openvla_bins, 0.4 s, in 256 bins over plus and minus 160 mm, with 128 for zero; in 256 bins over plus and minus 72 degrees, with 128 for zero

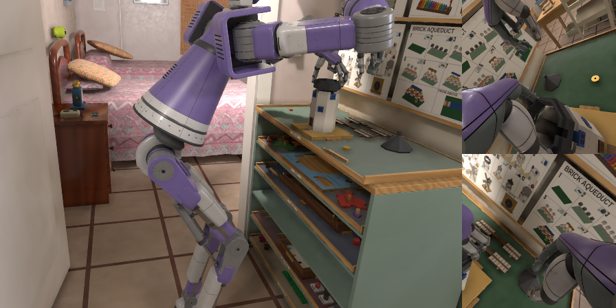R 462 -286 1277, -5 94 35, 89 -12 44, 26, tips 15 27 125, 24 67 125, 6 67 125, -10 40 66. L 370 -276 1431, 3 87 49, -88 -20 42, 92, tips 15 7 124, 24 -100 125, 6 -100 125, -10 -43 56. Base. Camera 1235, 5 -94 -35

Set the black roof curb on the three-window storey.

128 128 128 128 128 128 67 128 128 128 128 128 128 128 128 128 128 128 128 127 134 130 129 128 128 205 128 128 128 128 128 128 128 128 128 128 128 128 128 128 128
